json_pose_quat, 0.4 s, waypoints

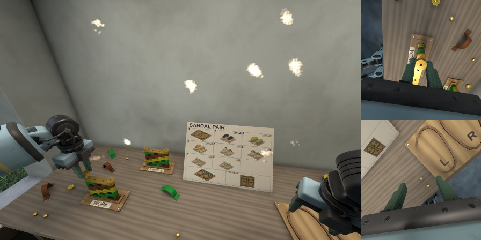R 425 -299 180, 23 -13 -96, -52 -86 -1, 66. L 473 452 153, 0 0 -100, 100 -2 0, 24. Base. Camera 193 15 550, 89 15 -43, 16 -99 0
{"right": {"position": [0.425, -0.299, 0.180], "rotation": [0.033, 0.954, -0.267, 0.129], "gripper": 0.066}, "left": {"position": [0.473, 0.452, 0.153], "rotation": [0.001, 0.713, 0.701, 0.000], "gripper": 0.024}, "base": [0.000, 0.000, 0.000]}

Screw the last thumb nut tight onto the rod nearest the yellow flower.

{"left": {"position": [0.473, 0.456, 0.147], "rotation": [0.000, 0.713, 0.701, 0.000], "gripper": 0.000}}
